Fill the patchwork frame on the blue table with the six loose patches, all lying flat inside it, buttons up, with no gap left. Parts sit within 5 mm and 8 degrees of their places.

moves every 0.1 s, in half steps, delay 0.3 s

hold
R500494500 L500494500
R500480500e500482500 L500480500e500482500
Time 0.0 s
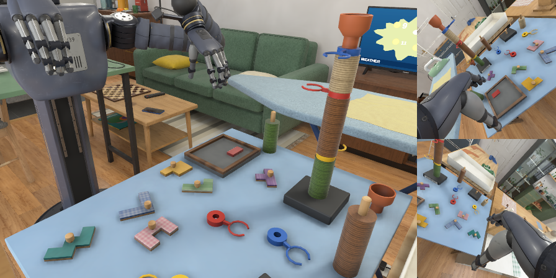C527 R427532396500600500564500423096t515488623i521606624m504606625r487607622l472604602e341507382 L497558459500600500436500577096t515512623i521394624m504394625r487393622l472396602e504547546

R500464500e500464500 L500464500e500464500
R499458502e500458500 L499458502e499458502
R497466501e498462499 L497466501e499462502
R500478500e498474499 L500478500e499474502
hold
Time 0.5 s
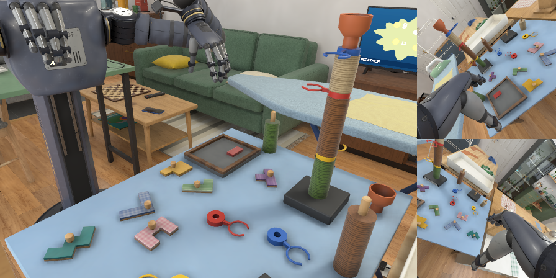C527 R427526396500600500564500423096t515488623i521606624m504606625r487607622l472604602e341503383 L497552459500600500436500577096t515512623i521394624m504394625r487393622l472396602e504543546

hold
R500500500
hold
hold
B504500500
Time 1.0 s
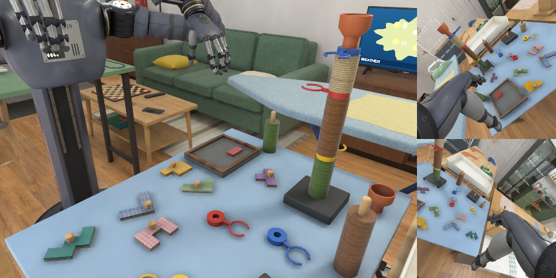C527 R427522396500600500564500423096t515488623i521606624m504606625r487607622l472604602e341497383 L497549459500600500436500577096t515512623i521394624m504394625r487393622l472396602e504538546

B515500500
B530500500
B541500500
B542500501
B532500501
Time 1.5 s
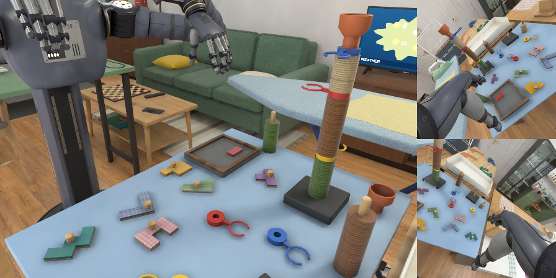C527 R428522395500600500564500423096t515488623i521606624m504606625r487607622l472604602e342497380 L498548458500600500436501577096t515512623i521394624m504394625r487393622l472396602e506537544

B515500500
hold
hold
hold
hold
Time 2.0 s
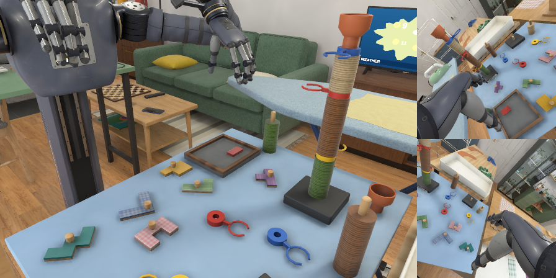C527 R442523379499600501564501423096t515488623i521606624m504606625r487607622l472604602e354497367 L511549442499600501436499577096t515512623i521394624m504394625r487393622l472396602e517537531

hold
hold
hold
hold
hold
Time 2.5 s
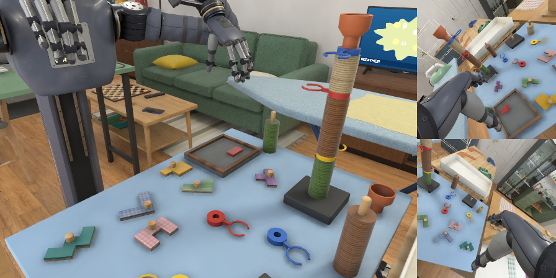C527 R441523380500600500564500423096t515488623i521606624m504606625r487607622l472604602e353497367 L510549443500600500436500577096t515512623i521394624m504394625r487393622l472396602e517538531

hold
Li499500500m500504500
Li498500500m500524497r500516501l500505502
Li496500500m501550480r500543492l502529507
Li495500500m502554456r502562465l506558491
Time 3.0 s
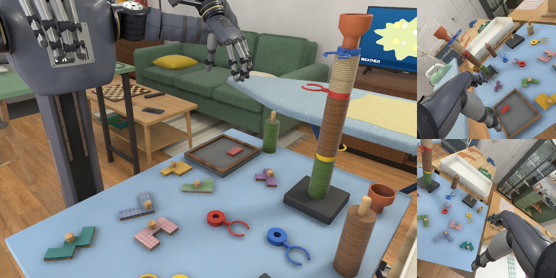C527 R440522381500600500564500423096t515488623i521606624m504606625r487607622l472604602e353497367 L510548444500600500436500577096t515512623i521394624m504394625r487393622l472396602e517537531

Lm502534457r503547448l507558463
Lm501512474l505532455
Ll501507467
Lm500501495l500500490
Lt500498501i500502501r500500495l500499495
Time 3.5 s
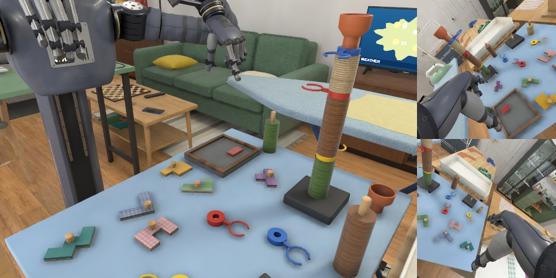C527 R440522381500600500564500423096t515488623i521606624m504606625r487607622l472604602e353497367 L509548444500600500436500577072t515512623i515396624m506455581r490460579l479461582e517537531

L496504492500504500500t500490501i500511501
L491510484500508500500t500488501i500512501l500499498
L482522466500514500500t500487501i500512500
L476532449500522500500i500510500
L468542435500528500500i500511500
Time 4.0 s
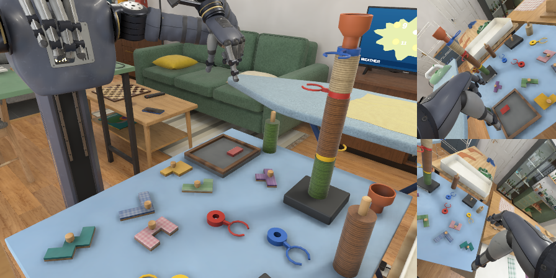C527 R440522381500600500564500423096t515488623i521606624m504606625r487607622l472604602e353497367 L509549443500600500438500578062t515508624i515404626m506456575r490460566l479461560e517538530

L463548425500532500500t500497498i500511500
L462550423500534500500t500492499i500511499
L462548423498536499500t500490500i500505500
L460550422498536499500t500489500i500504500
L460550422500534500500t500494500i499500500
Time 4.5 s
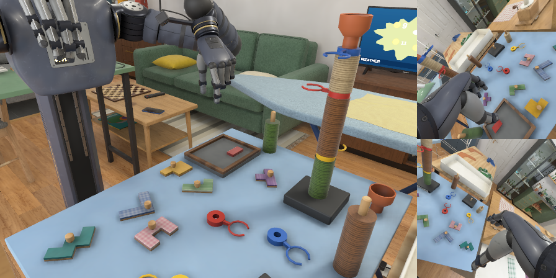C527 R440522381500600500564500423096t515488623i521606624m504606625r487607622l472604602e353497367 L501560426500600501459499591041t515495625i515422626m506456575r490460566l479461560e517544519

L462548423499534502500t500493499i501510498m500500499l500500499
L462548423497534501500t499500500i500501500m500500499l501500500
L462550423498534499500t500499500i500500501m500500501
L462550423498534499500t501484497i501513497m500500499r500499499l500500499
L462552423498534499500t500499500i499499500m500500501r500499500l500501500
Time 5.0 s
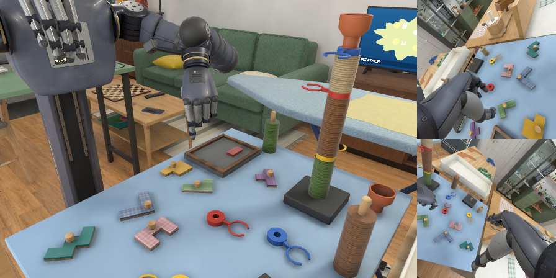C527 R440522381500600500564500423096t515488623i521606624m504606625r487607622l472604602e354497367 L491572406500600501489499599026t515483624i515428625m506457574r490460566l479461560e513552501

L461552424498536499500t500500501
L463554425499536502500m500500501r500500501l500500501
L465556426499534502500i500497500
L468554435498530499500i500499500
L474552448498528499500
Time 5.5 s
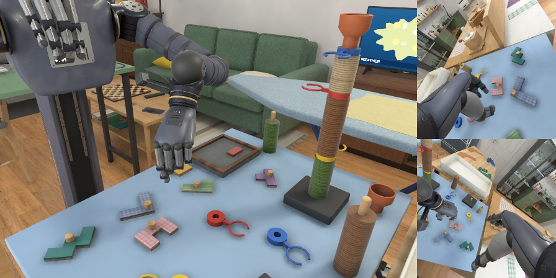C527 R440522381500600500564500423096t515488623i521606624m504606625r487607622l472604602e354497367 L479588383500600501526499597021t515479624i515429625m506457575r490459566l479461559e505558483

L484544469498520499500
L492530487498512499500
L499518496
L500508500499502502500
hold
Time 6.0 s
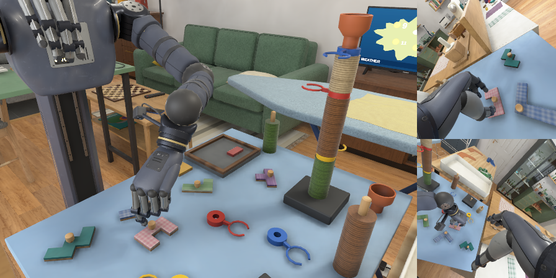C527 R440522381500600500564500423096t515488623i521606624m504606625r487607622l472604602e354497367 L473601369500600501548499588022t515479625i515427625m506457575r490460566l479461560e493560467

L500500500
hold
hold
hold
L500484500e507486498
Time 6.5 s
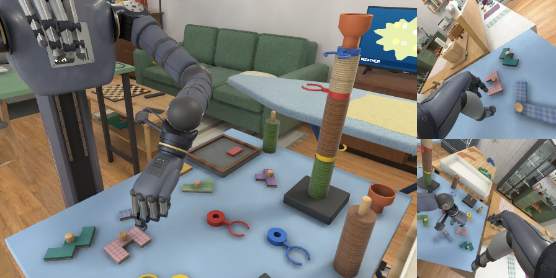C527 R440522381500600500564500423096t515488623i521606624m504606625r487607622l472604602e353497367 L472604368499600500550500586022t515479625i515427625m506457575r490460566l479461560e492561466

L495470496
L477466487
L457472478
L447490470
L445512470
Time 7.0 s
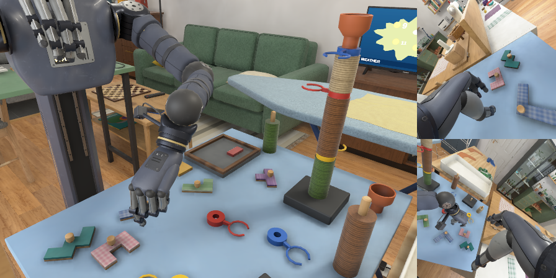C527 R440522381500600500564500423096t515488623i521606624m504606625r487607622l472604602e353497367 L472600368500600500550500586022t515479625i515427625m506457575r490460566l479461560e492559466

L462524480
L486528493
L498520499
L500510500
hold
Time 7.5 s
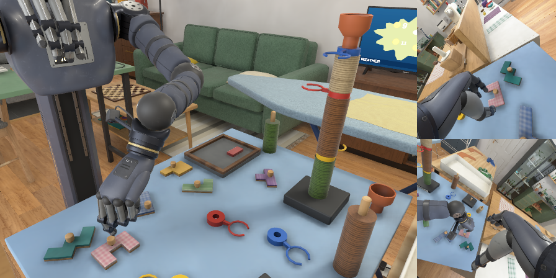C527 R440522381500600500564500423096t515488623i521606624m504606625r487607622l472604602e353497367 L460601361500600500550500586022t515479625i515427625m506457575r490460566l479461560e486558459

hold
hold
hold
L500490500
L498478499
L491470497
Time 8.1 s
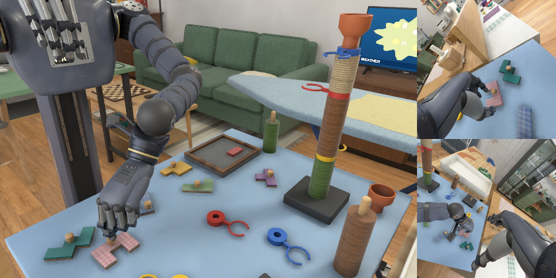C527 R440522381500600500564500423096t515488623i521606624m504606625r487607622l472604602e353497367 L459603361500600500550500586022t515479625i515427625m506457575r490460566l479461560e485560459

L483472494
L478490490
L478512490
L486524493
L494524498
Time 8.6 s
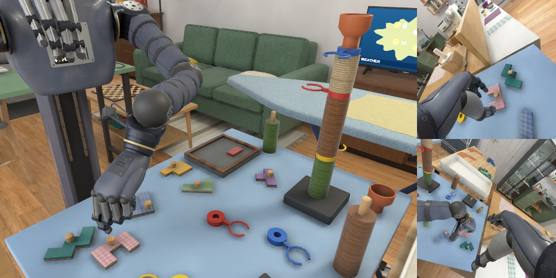C527 R440522381500600500564500423096t515488623i521606624m504606625r487607622l472604602e353497367 L457597360499600500550500586022t515479625i515427625m506457575r490460566l479461560e485557457

L499518502
hold
L500502500
hold
hold
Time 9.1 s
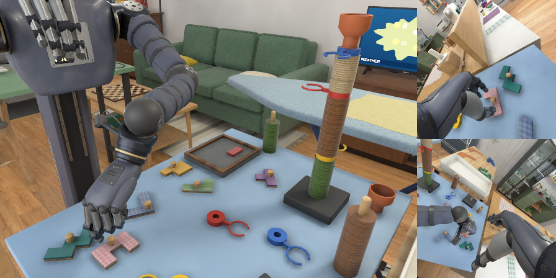C527 R440522381500600500564500423096t515488623i521606624m504606625r487607622l472604602e353497367 L454602359500600500550500586022t515479625i515427625m506457575r490460566l479461560e482559456

hold
L498508499t500493499i500505500
L499518497
L499522497i500505500
L498522499t500496500i500505500
L500516500i500505500
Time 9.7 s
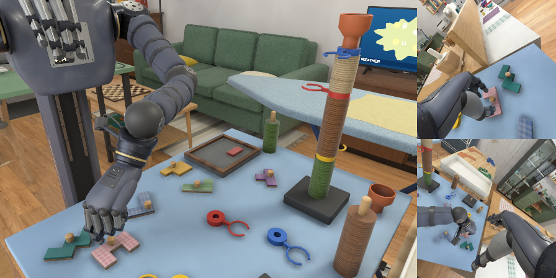C527 R440522381500600500564500423096t515488623i521606624m504606625r487607622l472604602e353497367 L454604358499600500550500586018t515476624i515429625m506457574r490460566l479461560e481560456

L500510500t500497500i500505500
Lt499497500i500505500
Lt500497500i501505500
Lt500497500i501506500
Lt500496500i500506500
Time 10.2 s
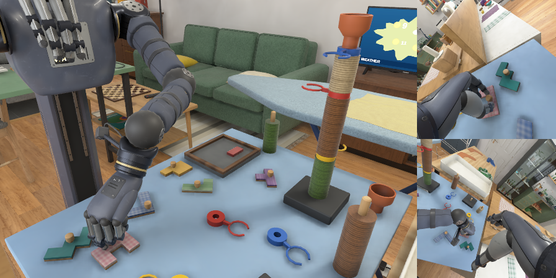C527 R440522381500600500564500423096t515488623i521606624m504606625r487607622l472604602e353497367 L454608358499600500550500586009t515470624i515436626m506457574r490460566l479461560e480561456

Lt500498499i500502499m500500499l500500499
Lt500499499m500500498r500500498
L500498500l500500498
L499486502500498500500t500498500m500500498
L502470505500496500500
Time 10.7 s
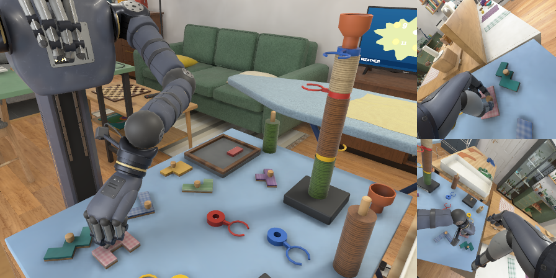C527 R440522381500600500564500423096t515488623i521606624m504606625r487607622l472604602e353497367 L454608358499600500550500586005t515468624i516441626m506457574r490460566l479461559e480561456

L510454514501488498500e529484513
L515444529500478500500e546484527
L524452547500468500500
L532466560500464500500
L535482568500464500500
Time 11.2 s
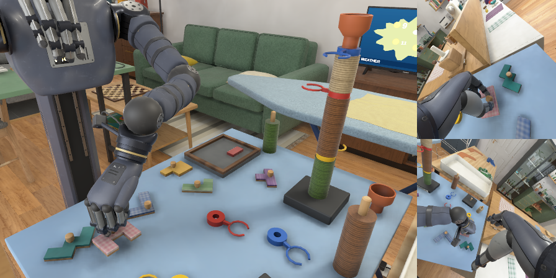C527 R440522381500600500564500423096t515488623i521606624m504606625r487607622l472604602e353497367 L455600360500600500544500590005t515468625i516440625m506456572r490460564l478461558e483560457

L536490570502464501500
L538496571502464501500
L538498571502462501500
L536498570502462501500
L536498570500464500500
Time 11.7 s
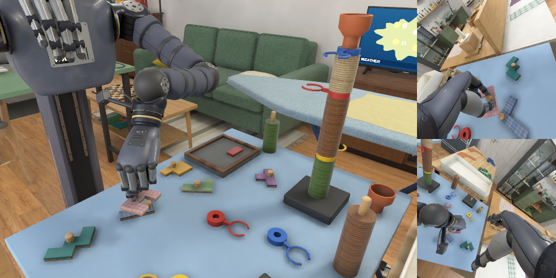C527 R440522381500600500564500423096t515488623i521606624m504606625r487607622l472604602e353497367 L464594378500600500512500599005t515468625i516440625m506456572r490460564l478461558e497561473

L538500571500464500500
L538500571502464501500e522502557
L536498570502464501500e519498554
L536498570503464499500e515500554
L536498570503464499500e513500553
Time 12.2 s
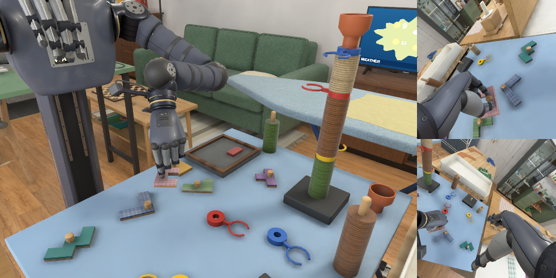C527 R440522381500600500564500423096t515488623i521606624m504606625r487607622l472604602e353497367 L475593398500600499476501597005t515468625i516440625m506456572r490460564l478461558e504565491

L538500571502464501500e510500555
L538500571502464501500e510498555
L538500571500462500500e508494554
L536500570500462500500
L536502570502464501500
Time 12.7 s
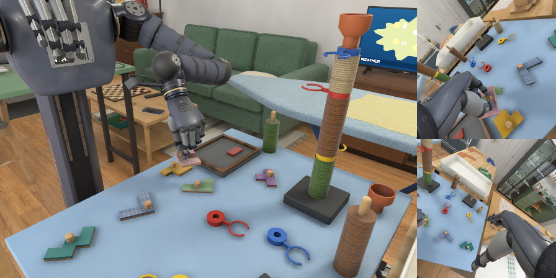C527 R440522381500600500564500423096t515488623i521606624m504606625r487607622l472604602e353497367 L485593418500600500444500583005t515468625i516440625m506456572r490460564l478461558e508565507

L536508566503466499500
L532514558503468499500
L519520536500476500500
L509522516500486500500
L502522505
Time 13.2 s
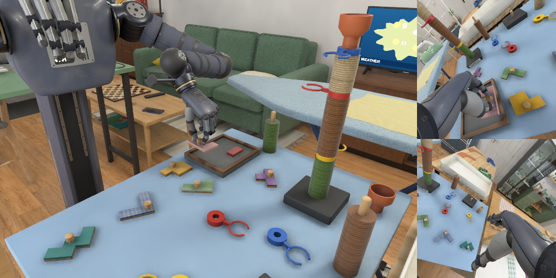C527 R440522381500600500564500423096t515488623i521606624m504606625r487607622l472604602e353497367 L496594437500600500419500558005t515468625i516440625m506456572r490460564l478461558e510563522

L500520500503498499500
L500516500
L500510500500500500500
L500506500
hold
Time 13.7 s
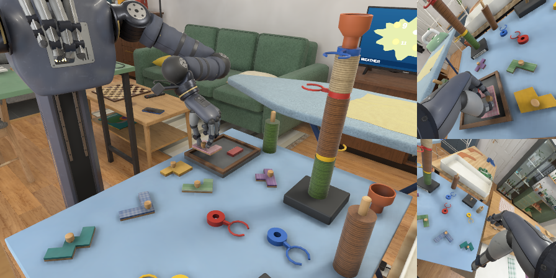C527 R440522381500600500564500423096t515488623i521606624m504606625r487607622l472604602e353497367 L498600441500600501413500550005t515468625i516440625m506456572r490460564l478461558e509565526

hold
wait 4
L496504499
L492506497
L492504499
L494502500500502500500
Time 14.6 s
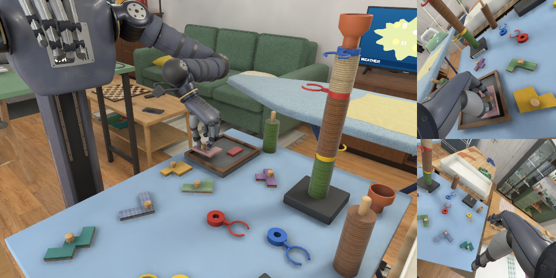C527 R440522381500600500564500423096t515488623i521606624m504606625r487607622l472604602e353497367 L498601441500600500413500550005t515468625i516440625m506456572r490460564l478461558e508565527

L496502499
hold
hold
hold
L500500500500498500500
L503500499
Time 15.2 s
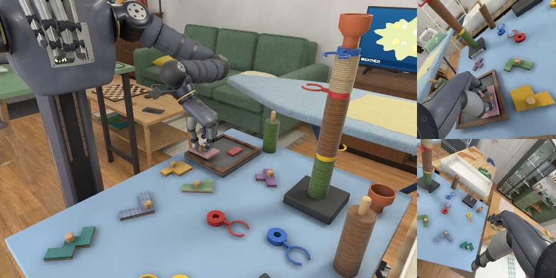C527 R440522381500600500564500423096t515488623i521606624m504606625r487607622l472604602e353497367 L496602440500600500414500551005t515468625i516440625m506456572r490460564l478461558e508566526

L503502499
L500504500
L497510501
L500516500
L500514500
L500510500
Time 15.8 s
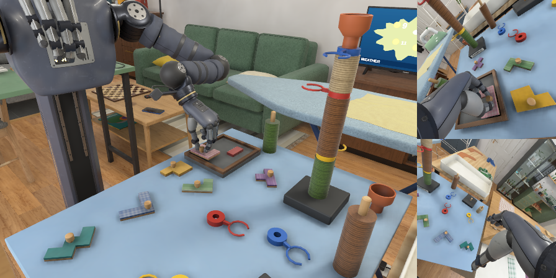C527 R440522381500600500564500423096t515488623i521606624m504606625r487607622l472604602e353497367 L496603440500600500413500550005t515468625i516440625m506456572r490460564l478461558e508566526

hold
Lt501498499m500500499r500500499
hold
hold
L500502500t500499500i500501500
hold
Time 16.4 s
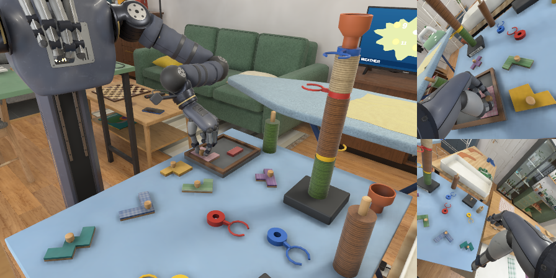C527 R440522381500600500564500423096t515488623i521606624m504606625r487607622l472604602e353497367 L496605440500600500413500550005t515468624i516441625m506456571r490460563l478461558e507567527

Lt500501500i500499500
L500500500t500502500i500497500
L500498500t500504500i499496500
L500494500t500505500i499495500
L499484497t500505500i499492500m500500502r500500501l500500501
L494474494500504500500r500500502e508488490
L479466475500514500500m500500502e508490471
L464464453500524500500l501500501e504500448
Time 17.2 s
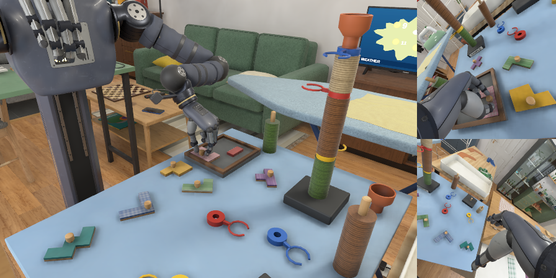C527 R440522381500600500564500423096t515488623i521606624m504606625r487607622l472604602e353497367 L496605440500600500413500550011t515473624i515436625m506456571r490460563l478461558e507567526

L448474432500530500500m500500501r500500501e498510429
L437486420500534500500e491512418
L432494416500536500500
L432498416500536500500
L434500417499536502500
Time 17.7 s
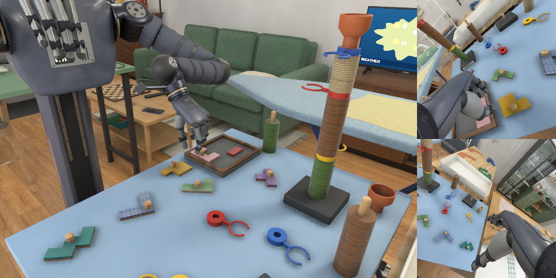C527 R440522381500600500564500423096t515488623i521606624m504606625r487607622l472604602e353497367 L487597428500600500425500566017t515475624i515431625m506456574r491460566l479461559e508567515

L434500417499534502500
L434500417498534499500e474496425
L434500417498536499500e473490427
L434500417497536501500e468490429
L434500417499536502500
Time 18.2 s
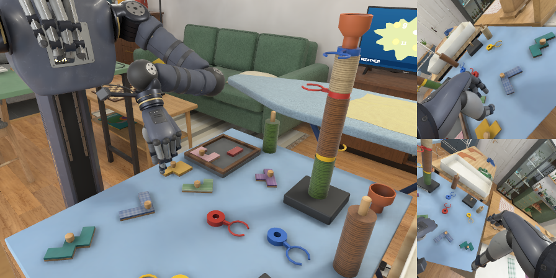C527 R440522381500600500564500423096t515488623i521606624m504606625r487607622l472604602e354497367 L468596404500600501451499587017t515475624i515431625m506456574r491460566l479461559e502570492

L434500417499536502500
L434500417497534501500
L435502415497534501500
L436504418498534499500
L442510426498532499500
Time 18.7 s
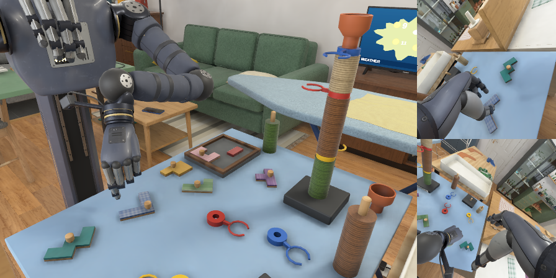C527 R440522381500600500564500423096t515488623i521606624m504606625r487607622l472604602e354497367 L450596381500600501484499599017t515475624i515431625m506456574r491460566l479461559e493566472

L450518438497528501500e459474454
L471524462499520502500e483470471
L491524484499512502500e500478487
L499518496e507486498
L503510499e506490500
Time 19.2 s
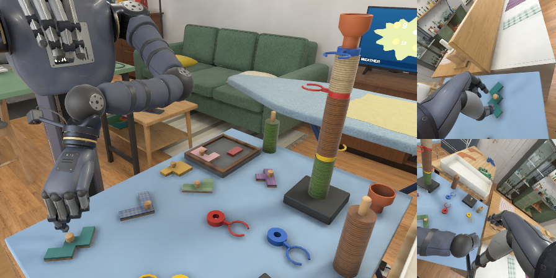C527 R440522381500600500564500423096t515488623i521606624m504606625r487607622l472604602e353497367 L434599361500600501514499599017t515475624i515431625m506456574r491460566l479461559e479561455

L502504501
hold
hold
hold
L500510500t500495500i500505500
L498520499e501496498
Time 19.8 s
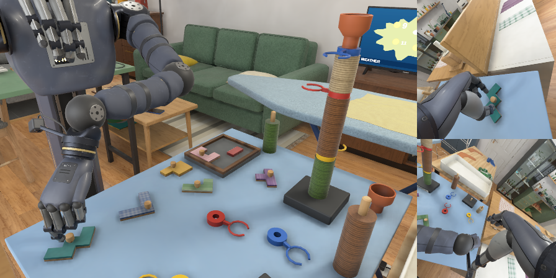C527 R440522381500600500564500423096t515488623i521606624m504606625r487607622l472604602e353497367 L433603359500600500518500598017t515475624i515431625m506456574r491460566l479461559e479557453

L498522499i500505500e501492496
L501520498t500496500i500505500e501494498
L503516499i500505500e501494498
L500508500t500496500i501505500e503492499
Lt500496500i501506500e503494499
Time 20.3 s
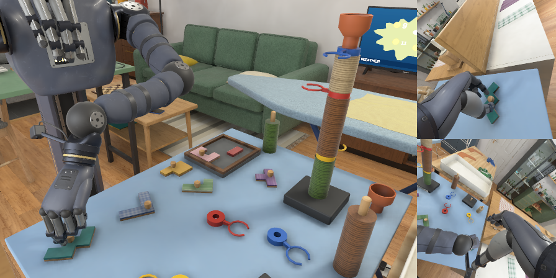C527 R440522381500600500564500423096t515488623i521606624m504606625r487607622l472604602e353497367 L433606359500600500518500598010t515471624i515435625m506456574r491460566l479461559e479556452

L499502502t500501500i500504500
Lt500499499i500503499m500500499r500500499
Ll500500499
Li500501499m500500498r499500498l500500498
hold
L500500500t501498500
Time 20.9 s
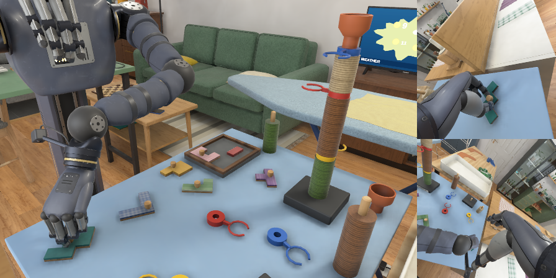C527 R440522381500600500564500423096t515488623i521606624m504606625r487607622l472604602e353497367 L433608359500600500518500598005t515469624i516441626m506456574r491460566l479461559e479555452

L502488501m500500499
L503472503
L512450513500496500500
L524438528500492500500
L542446549500488500500
